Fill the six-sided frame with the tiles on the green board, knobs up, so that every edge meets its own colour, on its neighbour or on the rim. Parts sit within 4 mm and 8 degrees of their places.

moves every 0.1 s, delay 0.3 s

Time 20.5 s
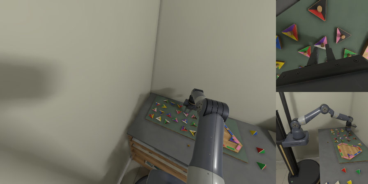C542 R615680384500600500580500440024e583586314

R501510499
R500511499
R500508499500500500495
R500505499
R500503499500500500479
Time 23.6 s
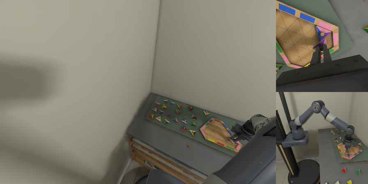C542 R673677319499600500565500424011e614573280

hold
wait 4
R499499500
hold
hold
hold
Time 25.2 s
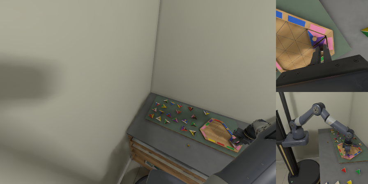C542 R676683316500600500563500423011e616577280

hold
hold
R499498499
R499491499
R499484500
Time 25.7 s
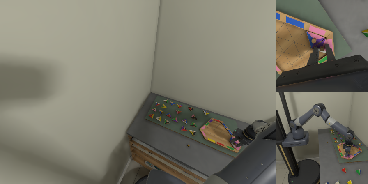C542 R677684316500600500563500423024e617579280

R495484504501498499500
R490489510501497499500
R482494519501495499500
R475495528502493498500
R466495537503491497500
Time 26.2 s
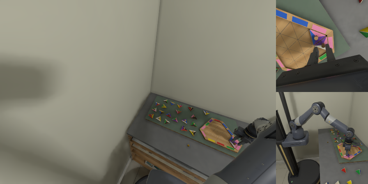C542 R675679318501600501565500424024e614574280

R460495543503491497500
R458495545504490497500
R457494547504490497500
R458494545504490497500
R457495546504490497500
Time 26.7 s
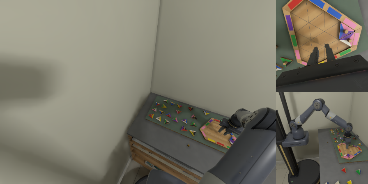C542 R657676339505600506577500436024e603569289

R458495546504490498500
R457495547505489498500
R458497546505490498500
R459499545504490498500
R458500547504490498500
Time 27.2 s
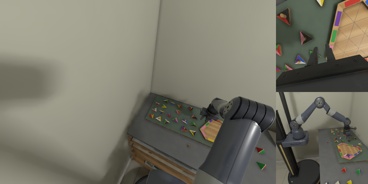C542 R636674362508599514586500450024e592568297

R457501547505490499500
R457502546505490499500
R459503545505490499500
R458504546505489499500
R457504546506489499500
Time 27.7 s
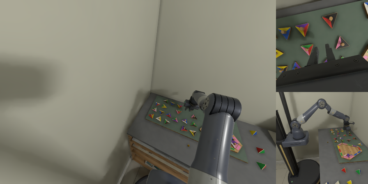C542 R613674388508597523594500467024e581572308

R458504545506490500500
R459504544505490500500
R464504538504491499500
R471504531504492500500
R480504521504494500500
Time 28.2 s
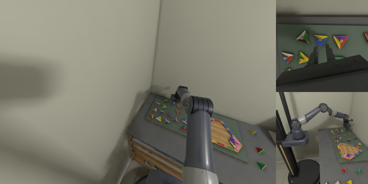C542 R588677416504594533599500488024e568589321

R488504513503496500500
R494501506
hold
hold
hold
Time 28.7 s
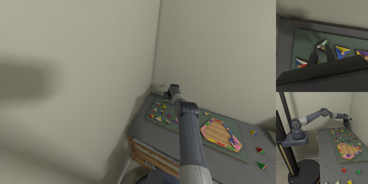C542 R578679427501593538600500498024e563600325

hold
R501499498
R502499497
hold
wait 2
R501504499
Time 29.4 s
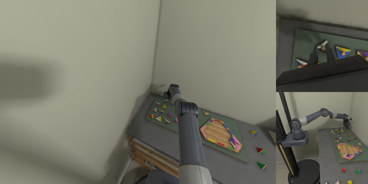C542 R578679427501592538600500498024e563600325

R501509499
R501510499
R500507499501499500495
R500505498
R500503498500500500480
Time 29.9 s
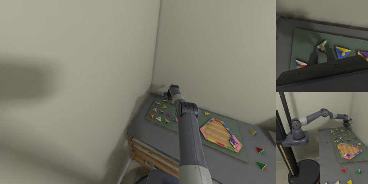C542 R578682427501593538600500498024e564602325

hold
hold
hold
R500498499
R500492499
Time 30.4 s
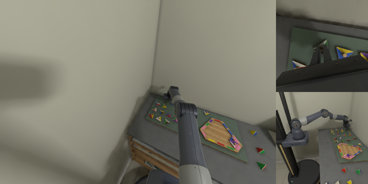C542 R578684427501592538600500498011e564603326

R501485498
R505481494500503500500
R510481489500507500500
R517484479500511500500
R524487470500514500500
R532489461500518500500
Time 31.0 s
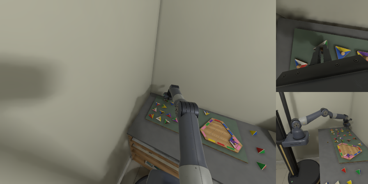C542 R579679426502592538600500496011e564598325

R538492455500521500500
R539494452499522500500
R539494451499522500500
R540494451500522500500
R540495451500522500500
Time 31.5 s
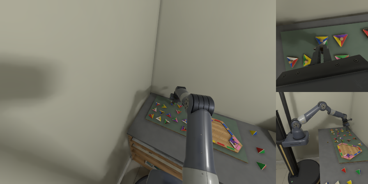C542 R595673407514592536593500464011e569575314

R539496452499522500500
R540496452499522499500
R539498452499522499500
R539499451500522500500
R539500452500522500500
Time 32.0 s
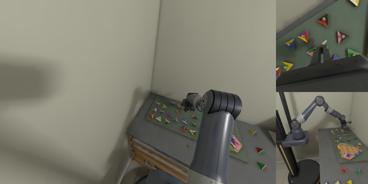C542 R616671381526592527571501429011e576563303

R539501452499522500500
R539503451499523500500
R539504451500522499500
R539504451500522499500
R539503451499522500500
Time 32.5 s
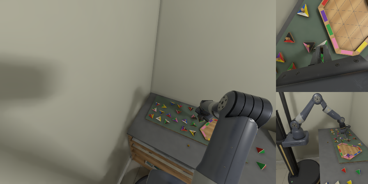C542 R638671355535593514536500407011e585559294

R538504452499522500500
R538504454500521499500
R531505461500518499500
R523506470500515500500
R515508480499510500500
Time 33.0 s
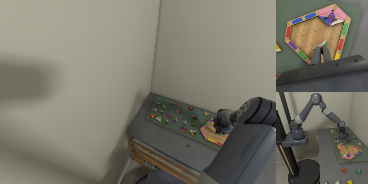C542 R659674329538593498495500400011e597560286

R509509488499506500500
R504506494500503499500
hold
hold
hold
